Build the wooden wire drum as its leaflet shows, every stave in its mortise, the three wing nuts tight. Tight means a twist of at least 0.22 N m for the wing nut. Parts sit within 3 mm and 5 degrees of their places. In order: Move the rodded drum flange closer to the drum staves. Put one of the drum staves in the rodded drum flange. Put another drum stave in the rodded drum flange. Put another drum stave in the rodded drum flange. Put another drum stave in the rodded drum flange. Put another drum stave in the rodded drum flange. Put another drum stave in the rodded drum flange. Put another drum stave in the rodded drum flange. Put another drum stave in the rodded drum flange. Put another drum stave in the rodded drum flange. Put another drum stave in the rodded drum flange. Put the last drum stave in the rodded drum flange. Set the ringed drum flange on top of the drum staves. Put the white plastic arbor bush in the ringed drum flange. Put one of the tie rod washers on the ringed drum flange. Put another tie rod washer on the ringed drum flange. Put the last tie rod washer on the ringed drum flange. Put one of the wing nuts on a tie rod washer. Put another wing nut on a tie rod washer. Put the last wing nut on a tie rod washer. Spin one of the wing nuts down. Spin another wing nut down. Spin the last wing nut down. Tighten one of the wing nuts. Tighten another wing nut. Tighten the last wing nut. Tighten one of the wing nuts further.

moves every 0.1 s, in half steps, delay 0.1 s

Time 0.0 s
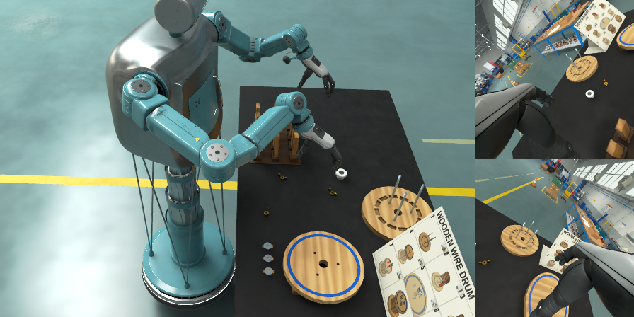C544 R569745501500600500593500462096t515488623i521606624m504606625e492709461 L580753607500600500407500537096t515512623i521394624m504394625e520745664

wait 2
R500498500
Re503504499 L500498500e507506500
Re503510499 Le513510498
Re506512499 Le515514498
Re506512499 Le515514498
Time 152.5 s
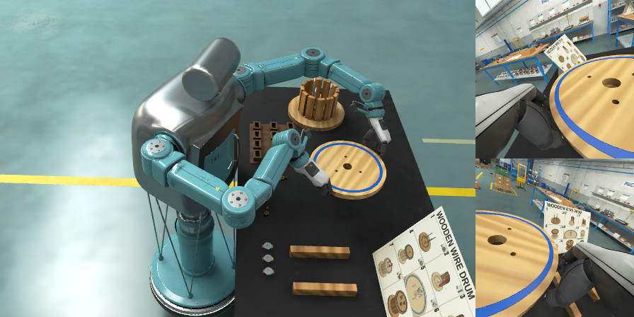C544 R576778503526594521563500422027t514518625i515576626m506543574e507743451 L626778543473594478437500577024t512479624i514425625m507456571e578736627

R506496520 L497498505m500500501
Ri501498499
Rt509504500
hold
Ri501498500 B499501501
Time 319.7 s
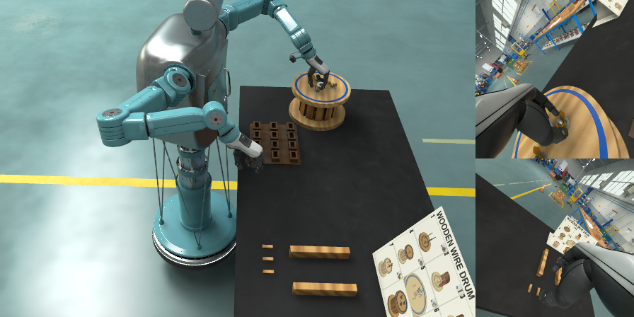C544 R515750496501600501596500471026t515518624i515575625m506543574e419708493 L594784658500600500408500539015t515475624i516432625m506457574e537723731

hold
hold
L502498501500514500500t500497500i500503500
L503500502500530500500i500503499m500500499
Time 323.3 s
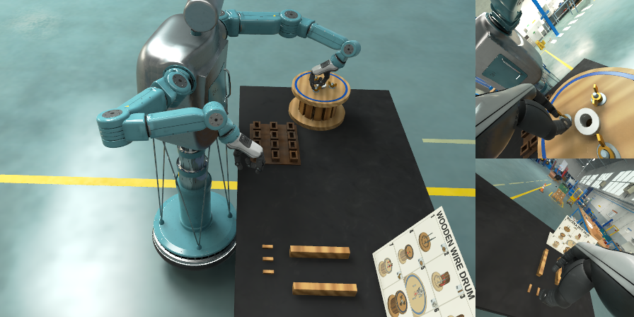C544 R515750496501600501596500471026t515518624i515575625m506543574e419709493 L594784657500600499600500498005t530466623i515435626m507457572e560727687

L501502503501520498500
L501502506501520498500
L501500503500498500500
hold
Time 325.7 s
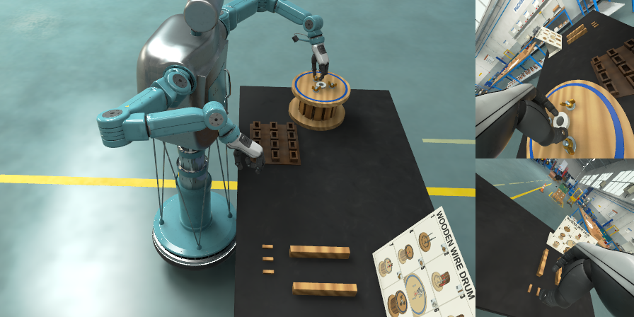C544 R515750496501600501596500471026t515518624i515575625m506543574e420709493 L595779670500600501439499579016t515475624i515432625m506456574e529723738

L500500500498416499500
L500498500500412500500
L501500498500406500500
L502500504501406498500
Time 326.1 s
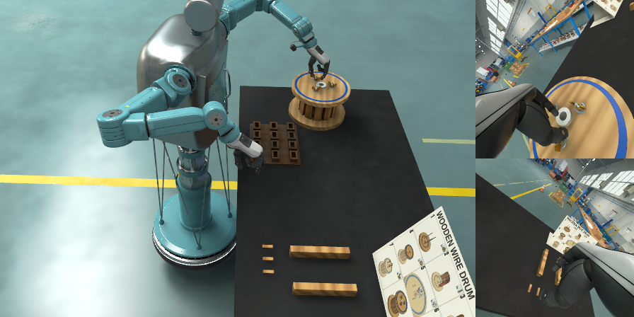C544 R515750496501600500596500471026t516518624i515575625m506543574e420709493 L595779670499600500404499528016t515475624i515432625m506456574e530723737

L506508532501438498500
L506518558500474500500
L503528549
L500530519
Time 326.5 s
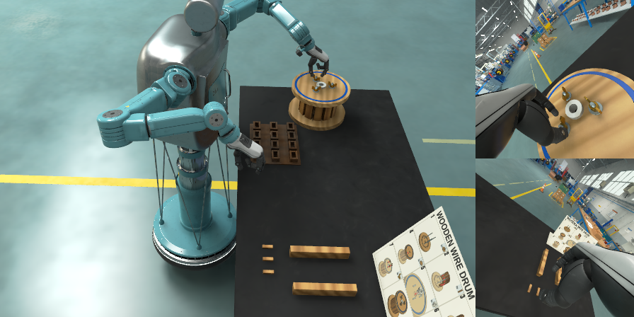C544 R515750496501600501596500471026t515518624i515575625m506543574e420709493 L596781678500600500400500500016t515475624i515432625m506456574e530724737

L502520501
L501508498
hold
hold
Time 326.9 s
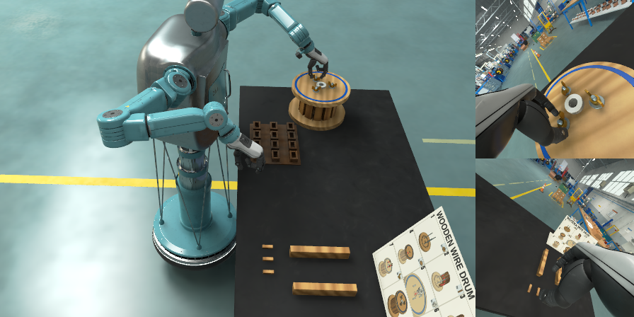C544 R515750496501600501596500471026t516518624i515575625m506543574e420709493 L596785678500600500400500501016t515475624i515432625m506456574e529725738

L500500500500536500500t500498500i500501500
L498502499500574500500t501494499i501505499m500500499
L499500502500586500500t500497500i500502500m500500499
L502498501498584499500t500497500i500502500
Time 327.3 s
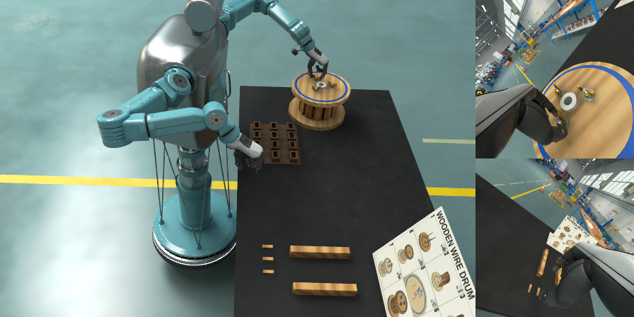C544 R515750496501600501596500471026t516518624i515575625m506543574e420709493 L596785679499600501408499540011t516471624i515433625m506456574e525725741

L503498499498580499500t500495499i501506499m500500498e503492499
L502498501498580499500t500490497i501511497m500500497
L502500501500582500500t500492498i501509498m500500497
L500500500500588500500t499496499i500504499m500500497
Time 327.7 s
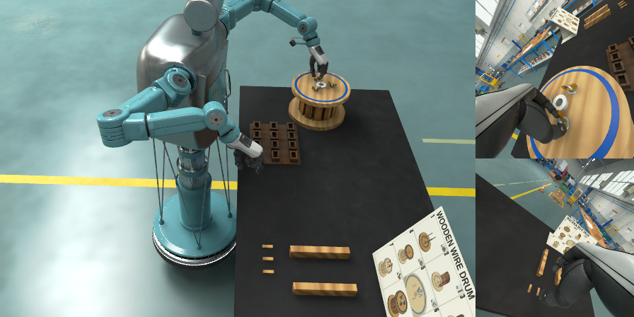C544 R515750496501600501596500471026t515518624i515575625m506543574e419709493 L596785679500600501439499579005t517467623i516438624m506456571e525724740

L499498497498584499500t498499500i500501500m500500497
L499500497498572499500t498501500i500501500m500500497
L499500497500560500500i500501500
L498500499500556500500t497501500i501500500
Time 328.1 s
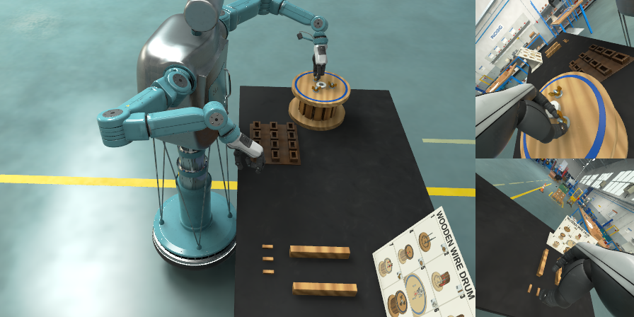C544 R515750496501600500596500471026t515518624i515575625m506543574e420709493 L596785679500600500494500600006t519468624i515437625m506456567e535726733

L498500499500548500500m500500501
L497500498502534501500t496501500i500499500m500500503
L496500500502524501500e518494483
L496500500502520501500t495501500m500500503
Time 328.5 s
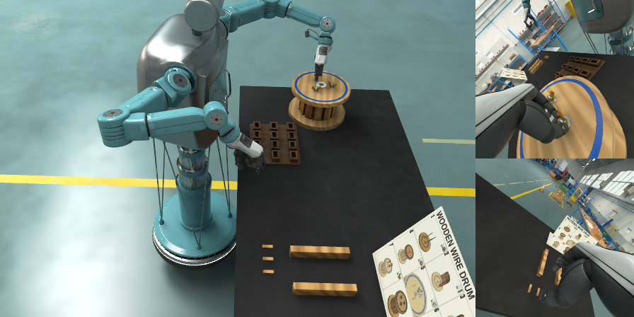C544 R515750496500600500596500471026t515518624i515575625m506543574e420709493 L596785679500600499520501598007t520469624i515436625m507457569e540726728

L496500500501520498500
L496500500501520498500m500500502
L497500501502518501500t495501500
L497500501502518501500
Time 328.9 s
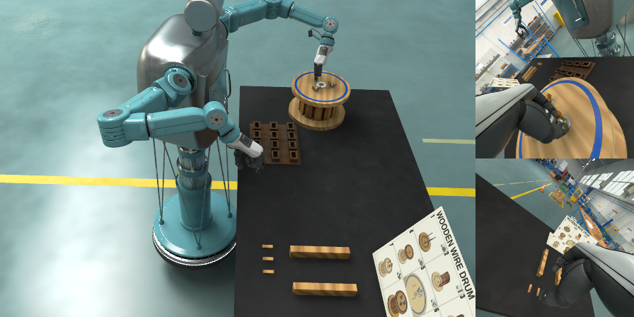C544 R515750496501600500596500471026t515518624i515575625m506543574e420709493 L596785678500600499532500595008t520469624i515436625m507457572e543726725

L496500500502520501500
L496500500502520501500
L497500501502520501500
L496500502501520498500
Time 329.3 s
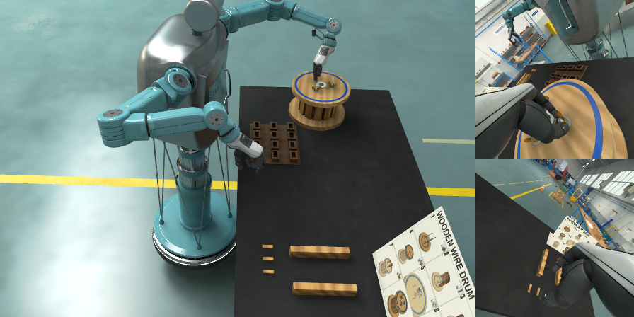C544 R515750496500600500596500471026t515518624i515575625m506543574e420709493 L597785678500600499543501591008t521470624i515436625m507457572e545726723

L494500501501520498500
L496500502502520501500
L496500502502520501500i500501500
L494500501502520501500t493500500
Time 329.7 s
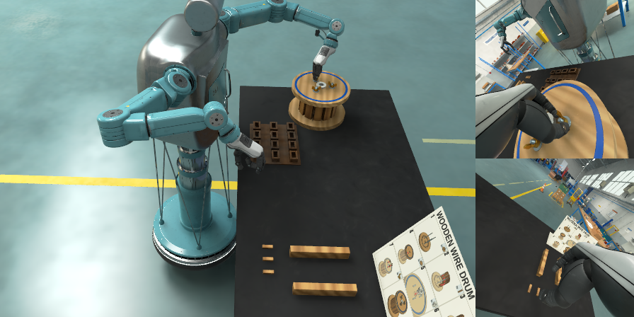C544 R515750496500600500596500471026t516518624i515575625m506543574e420709493 L597785678500600499554501584008t522470624i515436625m507457572e547727720

L494502501503520499500
L496502502503520499500
L499498502500494500500t493500500
hold
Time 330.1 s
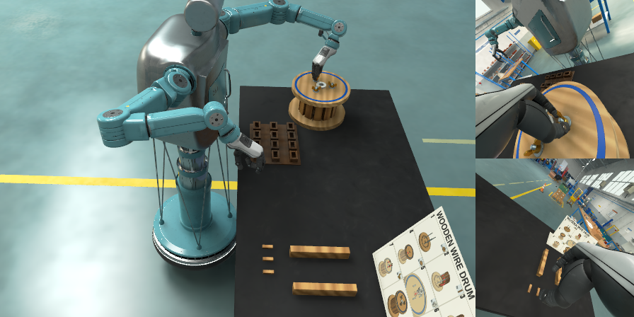C544 R515750496500600501596500471026t516518624i515575625m506543574e420709493 L597785678500600499560501580008t523470624i515436625m507457572e549727717

hold
hold
hold
L498500499502468501500t494501500i501500500
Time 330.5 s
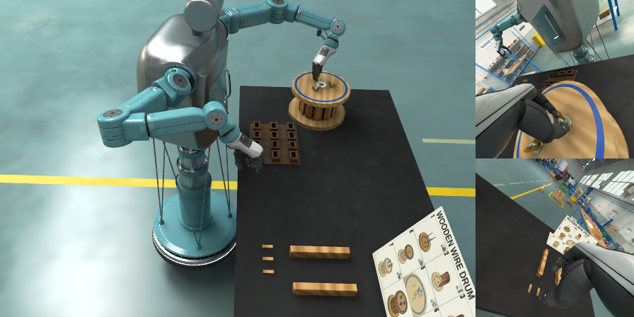C544 R515750496501600501596500471026t515518624i515575625m506543574e420709493 L597785678500600499558501582008t521470624i515436625m507457572e548727718

L498496499503442502500t494502500i500499500m500500501
L498478496t495504500i500496500m500500502
L499462483500500500500t497504500
L495468447500520500500e520484475
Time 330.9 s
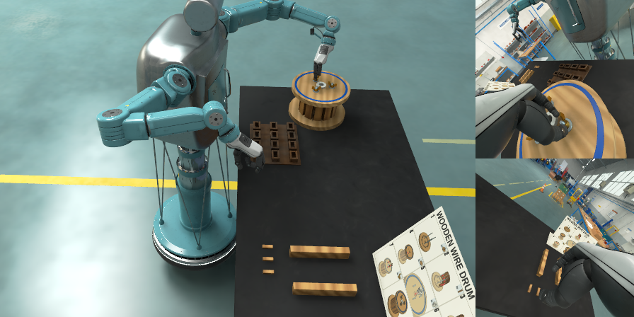C544 R515750496501600500596500471026t516518624i515575625m506543574e419709493 L596781677500600500537500593013t516473624i515433625m507457574e544726724

L489488415500524500500e529490461
L487508410500524500500e530500455
L488518424500524500500
L492528455500524500500
